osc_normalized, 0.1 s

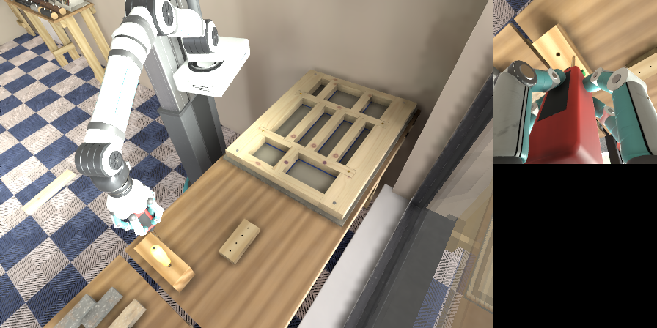R 199 -668 240, -1 -1 -100, 96 -26 -1, 39, tips 0 -31 146, 23 -5 145, 10 22 146, -19 19 146, -28 -13 147. Base. Camera 665 -883 900, -32 55 -77, 92 37 -11

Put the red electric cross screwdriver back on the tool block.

[-0.048, -0.045, -0.019, 0.002, 0.003, -0.009, 0.69, 0.000, 0.000, 0.000, 0.000, 0.000, 0.000, 0.000, 0.000, 0.000, 0.000, 0.000, 0.000, 0.000, 0.000, 0.000, 0.000, 0.000, 0.000]
